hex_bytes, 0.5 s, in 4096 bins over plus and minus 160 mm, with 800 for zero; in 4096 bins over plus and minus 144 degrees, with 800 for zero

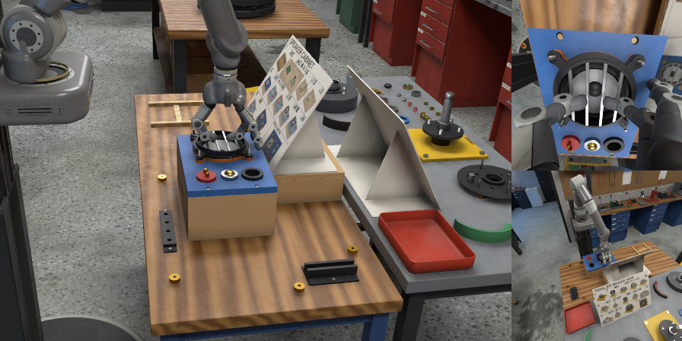R -56 721 1527, -2 100 0, 98 2 19, 24, tips 0 -28 159, 30 94 176, 0 20 162, -30 95 176. Base. Camera 1694, 2 47 88, 100 -5 0

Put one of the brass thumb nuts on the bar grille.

7FA7F4716800800800B758007808128008D27948008E08148008C278C800800800
